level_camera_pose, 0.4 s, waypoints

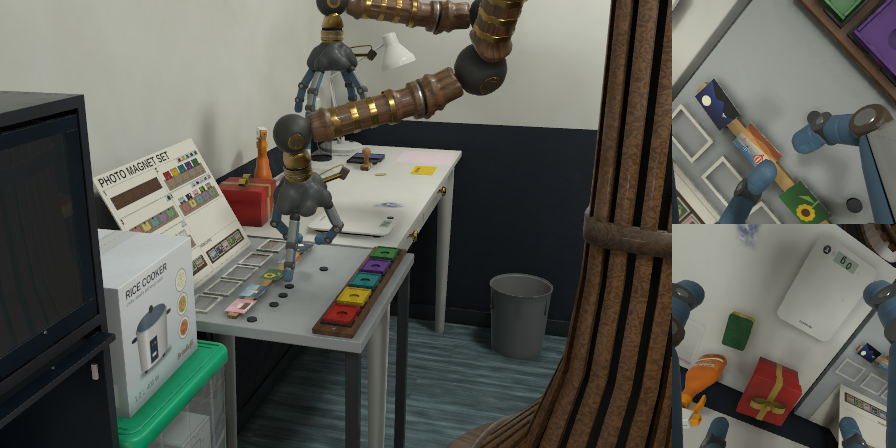R -10 329 2039, 0 100 0, -53 0 -85, 195, tips 0 -110 179, 109 0 179, 0 109 179, -109 0 179. L -62 567 1643, 10 95 31, 96 -1 -29, 28, tips 0 24 163, 143 0 160, 0 -23 163, -145 0 159. Base. Camera 631, 0 30 95, 100 0 0
R497582760500600500447500415195t500500500i500500500m500500500r500500500 L484642661510595531596499471028t500500500i500500500m500500500r500500500 B500500500

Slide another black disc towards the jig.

L485645666510594533596500471028t500501500i503500497r499500499
